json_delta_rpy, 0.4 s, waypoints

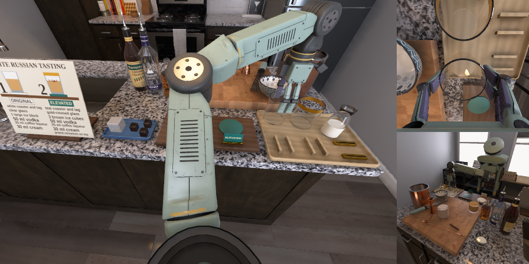R 742 -245 103, 0 0 -100, -100 0 0, 82. Base. Head 5 45. Camera 237 7 427, 71 6 -71, 9 -100 0

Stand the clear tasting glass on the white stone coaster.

{"arm": {"position": {"x": -12.3, "y": 65.6, "z": 24.6}, "rotation": {"roll": -0.1, "pitch": 0.0, "yaw": 0.0}, "grip": 0.60}, "base": {"forward": 0.0, "left": -0.1, "turn_left": 0.0}}
